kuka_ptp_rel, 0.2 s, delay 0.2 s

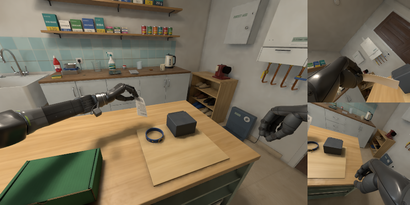R joints 89 86 -44 113 91 -85 43, 444 -391 176, 4 25 -97, 98 -17 0, 6, tips 15 36 124, 21 57 125, 4 57 125, -13 58 122, -28 60 109. L joints 114 26 -119 54 46 43 66, 734 49 191, 41 -76 -51, -24 45 -86, 0, tips 16 -44 123, 21 -55 125, 4 -52 125, -13 -49 122, -28 -51 109. Torso joints 171. Base. Head -4 16. Camera 184 -8 431, 89 -6 -45, -7 -100 1

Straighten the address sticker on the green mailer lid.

R: GRIP(6.3)
L: GRIP(0.3)
SET_base({forward -6.8, left 7.3, turn_left 4.02})
